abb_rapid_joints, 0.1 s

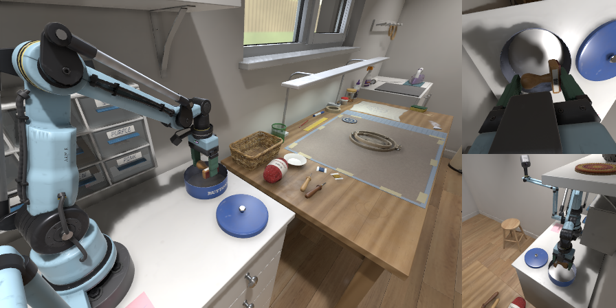R joints -14 21 124 0 90 11, 384 94 88, -1 0 -100, 6 -100 0, 77. Camera 62 -375 489, 59 62 -53, 72 -69 0
MoveAbsJ [-13.7,21.2,124.4,0.0,90.5,10.6], vmax, fine, tool0;
g_MoveTo 76.9;

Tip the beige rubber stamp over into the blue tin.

MoveAbsJ [-14.4,22.1,124.1,0.2,90.2,11.3], vmax, fine, tool0;
g_MoveTo 66.9;
